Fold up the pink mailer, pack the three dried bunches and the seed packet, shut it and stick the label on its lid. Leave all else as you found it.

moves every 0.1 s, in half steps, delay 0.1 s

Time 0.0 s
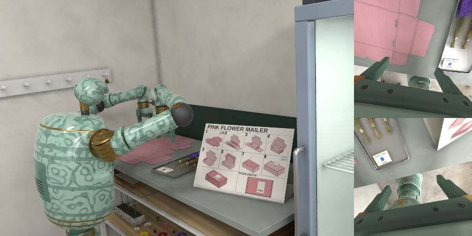C511 R478602653500600500558500418110e499560585 L447608741501600501558500419110e378568759

hold
L503504504507502488500
L508514511518506469500
R498498499 L509520517526508457500
L511520518529508452500
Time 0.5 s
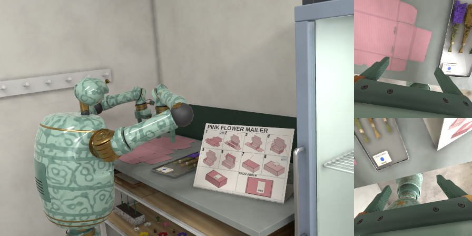C511 R479602653500600500558500418110e499560585 L449611744520597512555499417110e372574762

L512520516527508451500
L512520516526508453500
L513520518526508453500
L513520518527508451500
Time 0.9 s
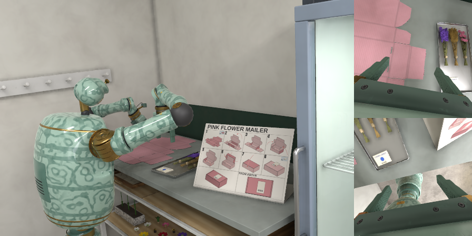C511 R479602653500600500558500418110e499560585 L452615747554580528549498413110e359586765

L513518518529508452500
L511518518529508452500
L508512511521506463500
hold
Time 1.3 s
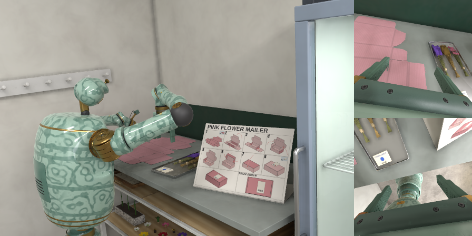C511 R479602653500600500558500418110e499560585 L454619751576554537544500410110e349595764

L501500503
hold
hold
R498494499 L500494500
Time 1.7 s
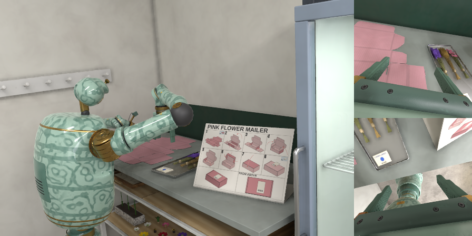C511 R479602653500600500558500418110e499560585 L454619751578550537543500410110e347597763

R497484498e493480496 L498484499501502498500e496502495
R497472498e490462494 L498470499e494498490
R497458498501500498500e485452494 L497458498e498486487
R497450498e485446494 L497448498e500480488
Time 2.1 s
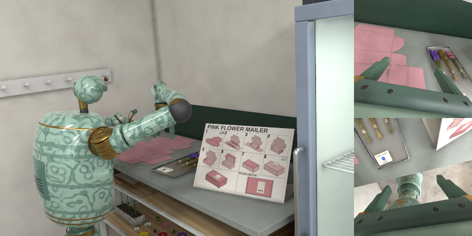C511 R478595653500600500558500419110e497553584 L454613751579550537543500410110e346595762

R498452499e485450494 L499452497e501478489
R500458500e487454495 L500458500e500476491
R500464500e490460497 L500464500e499476490
R498462499e490458497 L498462499e499472490
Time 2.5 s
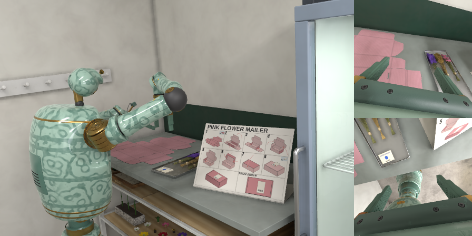C511 R478586653500600501558500419110e494542583 L454603751578550537543500410110e346590760

R498460499e489456496 L498460499e499472490
R500462500e490458497 L500464500e499472490
R500460500e490456497 L500460500e500470491
R500464500e490458497 L500462500e500472491
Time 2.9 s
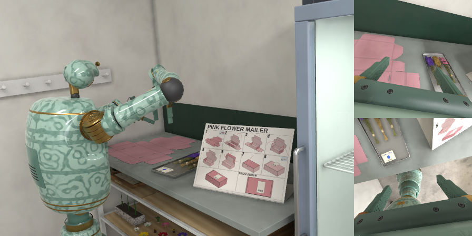C511 R478578653500600500558500419110e492535583 L454596751579550537543500410110e345585758

R500462500e490458497 L498462499e500474491
R500462500e490458497 L500462500e500474491
R500464500e492460498 L501466498e500476491
R500464500e492460498 L501464498e501476489
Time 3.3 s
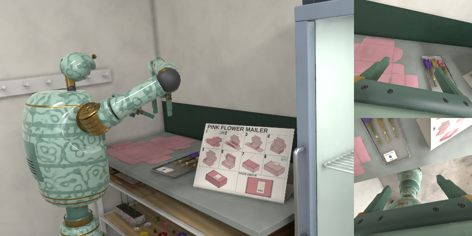C511 R478569653500600501558500419110e489523582 L454587751579550537543500410110e345578756

R500466500e492460498 L500466500e500478488
R500474500e494464499 L500474500e498482487
R500488500499500502500e497478501 L500488500e501498489
Le504506493
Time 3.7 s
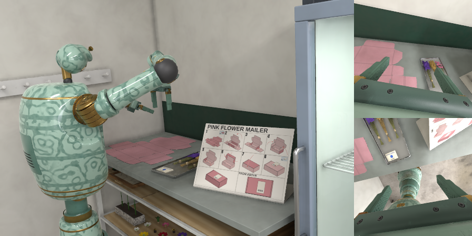C511 R478564653500600500558500419110e488516582 L454581751578550537543500410110e345575753

R500500500500500500500 L500502500
hold
hold
hold
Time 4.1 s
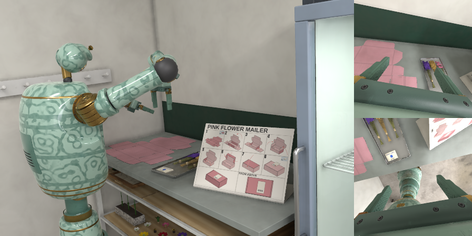C511 R478564653500600500558500419110e488516582 L454582751578550537543500410110e345575753

B502505501
B507517502
B513531504
B517539505
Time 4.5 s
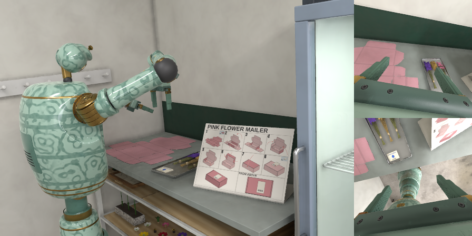C511 R477564660500600501558501419110e486516590 L452581758578550538544500410110e343575760

B517538505
B513530504
L502494489502500501500 B506515502
hold
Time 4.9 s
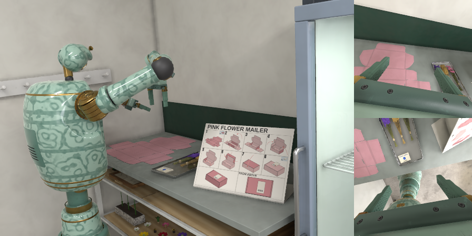C511 R473564677500600500560500420110e484516604 L447582775578550538544499410110e338575773

hold
B501501500
B502503500
B502504501
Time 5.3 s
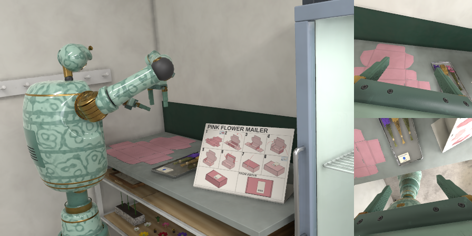C511 R473564676500600500559500420110e484516605 L447582774578550539545500410110e338575774

B502505501
B502505501
B502505500
B503506501
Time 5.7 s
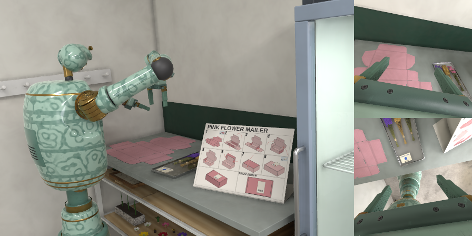C511 R472564678500600500560500420110e484516608 L446582776577550539545500411110e338575776

B503508501
B503508501
B503508501
B504508501
